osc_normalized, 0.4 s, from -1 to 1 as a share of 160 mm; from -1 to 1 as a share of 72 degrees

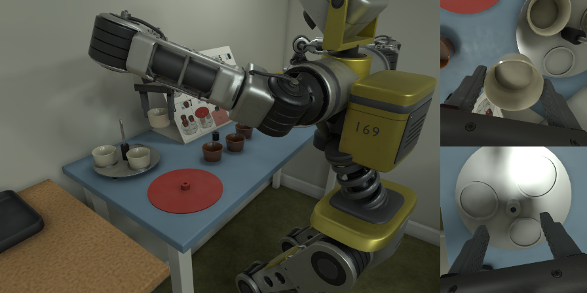R 377 -353 87, 0 0 -100, 87 49 0, 65. L 469 222 147, 0 0 -100, 84 53 0, 67. Base. Camera -249 646 463, 65 -60 -46, -68 -73 0

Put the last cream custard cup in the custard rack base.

[0.000, 0.000, 0.000, 0.000, 0.000, 0.000, -0.18, 0.360, 0.208, -0.082, 0.003, 0.000, 0.077, -0.15, 0.000, 0.000, 0.000]
